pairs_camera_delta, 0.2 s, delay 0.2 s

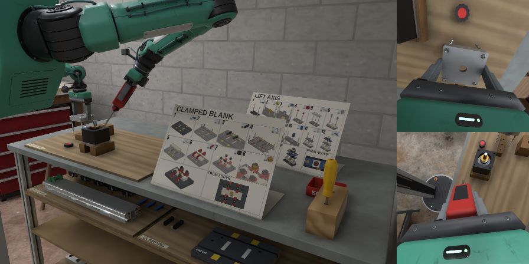R -291 -140 1239, -58 76 29, 14 -26 96, 42. L -564 -78 1546, -1 96 28, -84 -16 52, 86. Base. Camera 490, 0 -96 -28

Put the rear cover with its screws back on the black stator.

R: position x=-4 y=-19 z=-6 rotation rx=-0.4 ry=-7.1 rz=-15.7 grip=-13 | L: position x=+10 y=-80 z=-37 rotation rx=+0.0 ry=+0.0 rz=+0.1 grip=-16 | base forward=+0 left=+0 turn_left=+0.0
